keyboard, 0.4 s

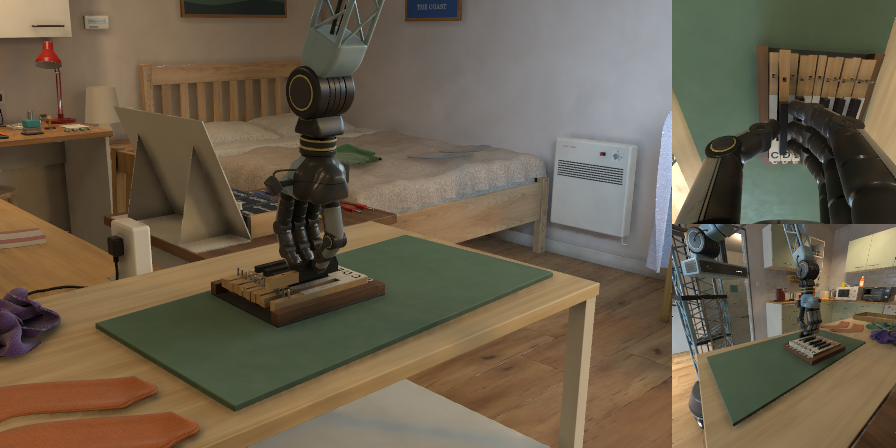R -39 374 1203, -5 100 6, -64 -8 76, 7, tips 0 -16 176, 30 13 178, 0 14 178, -30 15 178. Camera 473, 0 26 97, 100 0 0

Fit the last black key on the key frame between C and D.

> f5 w1 e1 x7
